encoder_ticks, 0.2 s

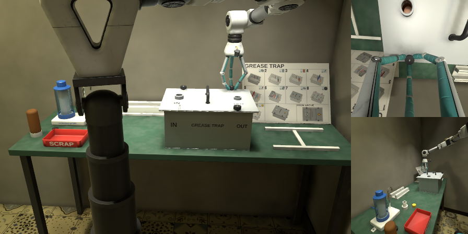R joints 73 82 -92 80 -89 71 131, 441 -568 197, 0 0 -100, 69 73 0, 22, tips 0 -17 199, 15 9 199, -15 8 199. Torso joints 482. Base. Camera -801 -38 610, 90 -19 -39, -22 -98 -1
2878,2983,1006,2953,1032,2858,3537,22,0,-17,199,15,9,199,-15,8,199,482,0,0,2048

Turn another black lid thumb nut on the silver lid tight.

2867,2983,1019,2952,1031,2860,3896,7,0,-5,195,-1,-1,193,0,-2,193,482,0,0,2048
